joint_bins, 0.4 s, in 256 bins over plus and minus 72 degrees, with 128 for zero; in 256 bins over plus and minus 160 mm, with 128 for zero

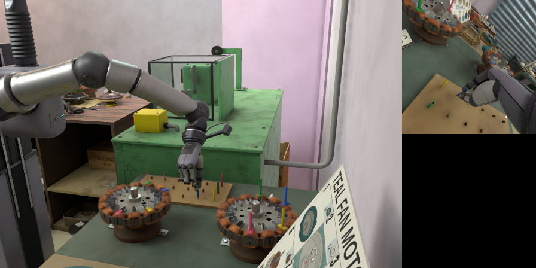R joints 111 6 31 62 113 83 -28, 585 -169 39, 16 -5 -98, -34 -94 0, 0, tips 13 30 104, 14 45 106, 5 37 61, -8 34 54. Torso joints 706. Base. Camera 712 -982 449, -13 94 -31, 99 13 -3

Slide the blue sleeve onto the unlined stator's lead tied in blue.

135 130 129 132 129 132 126 0 128 128 128 128 128 128 128 128 128 128 128 128 128 128 128 128
